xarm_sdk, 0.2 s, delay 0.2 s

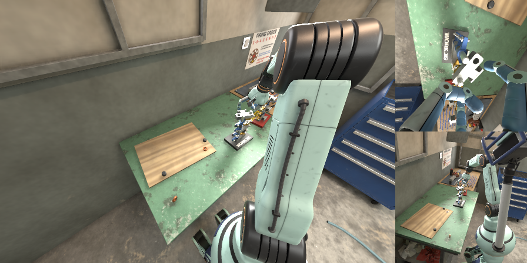R 324 -416 262, 20 -7 -98, 92 -34 21, 75, tips 0 25 98, 48 28 145, -48 28 145. Base. Head -37 47. Camera 38 162 709, 55 -42 -73, -61 -80 0
arm.set_servo_cartesian([324.1, -416.2, 261.6, 168.1, -0.2, 69.5])
arm.set_gripper_position(450)
arm.move_thumb(0.0, 25.4, 97.6)
arm.move_index(48.4, 27.9, 144.9)
arm.move_middle(-48.2, 27.7, 144.5)
base.move(0.0, 0.0, 0.0)
head.move(-37.3, 46.7)

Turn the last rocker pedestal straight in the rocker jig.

arm.set_gripper_position(523)
arm.move_thumb(0.0, 27.0, 97.6)
arm.move_index(56.5, 32.7, 146.9)
arm.move_middle(-56.1, 32.6, 146.6)
